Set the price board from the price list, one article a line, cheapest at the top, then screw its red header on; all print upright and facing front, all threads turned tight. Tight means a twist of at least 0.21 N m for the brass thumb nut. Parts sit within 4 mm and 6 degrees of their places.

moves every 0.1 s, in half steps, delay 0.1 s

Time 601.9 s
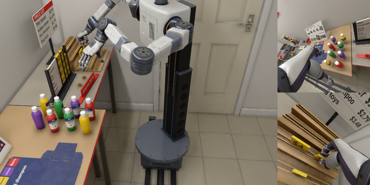C538 R382740723500600500401500510003t516532624i522550624m508550625r490540558l479538554e467637731 L433677544500600500586500552096t515512623i521394624m504394625r487393622l472396602e500641487

Rt501520493
Rm497489494
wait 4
R500470498
R499440494
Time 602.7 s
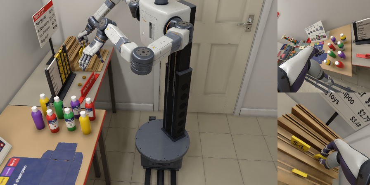C538 R382740723500600500401500510003t516533624i523551624m509550626r490541557l480538554e467637731 L433677544500600500586500552096t515512623i521394624m504394625r487393622l472396602e500641487

R495414479502500500500
R491410455504498499500
R482416430506500499500e520498505
R477426415506500500500
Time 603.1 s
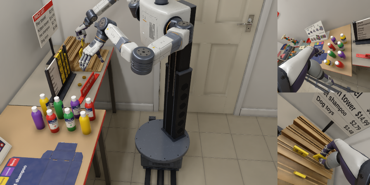C538 R380723718500600502400500510003t516533624i523551624m509550626r490541557l480538554e472632732 L433677544500600500586500552096t515512623i521394624m504394625r487393622l472396602e500641487

R473432408506500500500
R475434407508500500500
R475434407508500500500
R477434409506500500500
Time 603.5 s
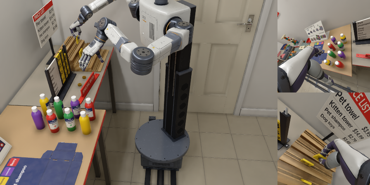C538 R375710700500600507401499510003t516533624i523551624m508550626r490541557l480538554e470634732 L433677544500600500586500552096t515512623i521394624m504394625r487393622l472396602e500641487

R475434409506500500500
R475434407506500500500
R474434405506500500500
R475436407506500499500
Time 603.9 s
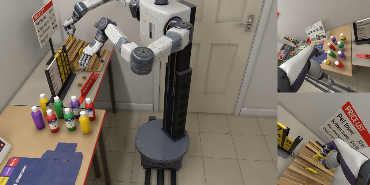C538 R371696682499599511401498510003t516533624i523551624m508550626r490541557l480538554e461637728 L433677544500600500586500552096t515512623i521394624m504394625r487393622l472396602e500641487

R474442405508500500500
R476454403508500500500
R474476395508500500500
R472498396508500500500
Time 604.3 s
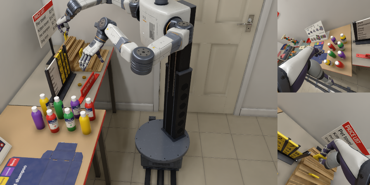C538 R366685663499599516401497510003t516533624i523551624m508550626r490541557l480538554e445641719 L433677544500600500586500552096t515512623i521394624m504394625r487393622l472396602e500641487

R477520417e435512440
R484532446504500501500
R494524477
hold
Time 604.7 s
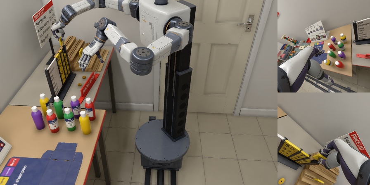C538 R361689648499598520401497510003t516533624i523551624m508550626r490541557l480538554e432644708 L433677543500600500586500552096t515512623i521394624m504394625r487393622l472396602e500640487

hold
hold
hold
R496502499501498496500
